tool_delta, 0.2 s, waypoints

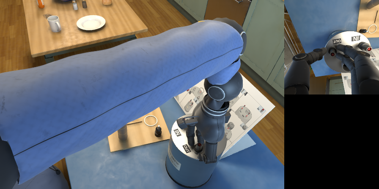R 170 603 347, -1 100 0, -15 0 99, 28, tips 0 -26 177, 15 25 178, -15 25 178. Base. Camera 845, 0 73 68, 100 0 0

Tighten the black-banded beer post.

R498500501500500450501t500500500i500500500m500501500 B500500500
